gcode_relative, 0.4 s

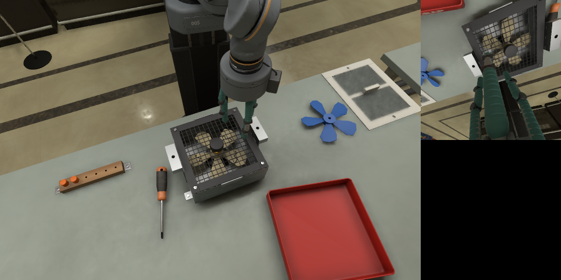R 461 49 165, 0 1 -100, 56 -83 -1, 66. Base. Camera 807 -63 687, -50 4 -86, 15 99 -4

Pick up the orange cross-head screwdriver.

G91 G1 X29.3 Y-104.2 Z0.0 A-0.3 B0.1 C10.7 S66.4
